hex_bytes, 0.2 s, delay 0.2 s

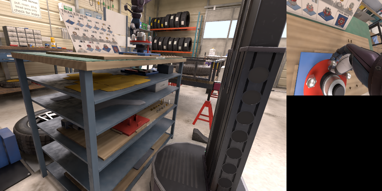R -68 -90 959, 13 93 -35, -33 37 87, 16, tips 13 24 104, 19 53 105, 5 54 105, -8 35 48, -18 34 43. Base. Camera 891, 2 30 95, 100 -5 0

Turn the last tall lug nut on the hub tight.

8048017FF7FB8618EDAB77FD7BA80380383C800800841804800800800800800800800800800
